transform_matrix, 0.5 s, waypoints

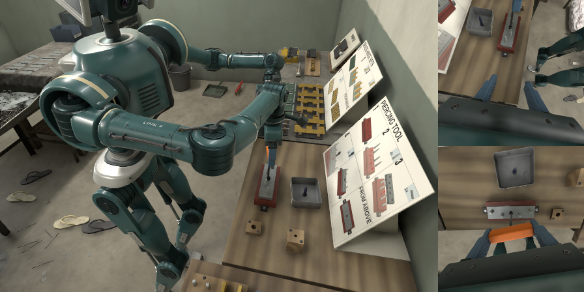R 450 36 977, 0 -1 -100, 21 -98 1, 79. L 419 261 966, 1 -57 -82, -100 0 -1, 58. Base. Camera 498 -650 1548, -23 75 -62, 97 25 -6
right matrix: 0.978 0.208 0.001 0.450 0.208 -0.978 -0.006 0.036 0.000 0.006 -1.000 0.977; gripper: 0.079
left matrix: -0.008 -1.000 0.005 0.419 -0.821 0.004 -0.571 0.261 0.571 -0.009 -0.821 0.966; gripper: 0.058
base: 0.000 0.000 0.000

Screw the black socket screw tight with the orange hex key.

right matrix: 0.206 0.979 0.001 0.450 0.979 -0.206 -0.004 0.036 -0.003 0.002 -1.000 0.976; gripper: 0.065
left matrix: -0.008 -1.000 0.006 0.419 -0.821 0.003 -0.571 0.261 0.571 -0.009 -0.821 0.966
